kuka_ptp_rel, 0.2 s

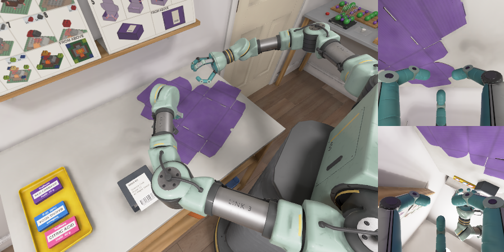R joints 80 55 -99 83 -10 26 -12, 657 -221 1004, 58 76 -29, -79 62 3, 44, tips 0 -30 132, 26 15 132, -26 15 132. L joints 78 15 -80 72 94 -80 -11, 656 6 928, 31 -29 -91, 4 96 -29, 44, tips 0 30 133, 26 -15 133, -26 -15 133. Torso joints 388. Base. Camera 278 428 1624, 31 -51 -80, -84 -54 2

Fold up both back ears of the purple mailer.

R: PTP_REL {A1 1.05, A2 -0.92, A3 1.22, A4 0.41, A5 12.84, A6 -12.81, A7 3.05}
R: GRIP(43.6)
L: PTP_REL {A1 0.08, A2 -0.02, A3 -0.01, A4 0.02, A5 0.06, A6 -0.08, A7 0.07}
L: GRIP(43.9)
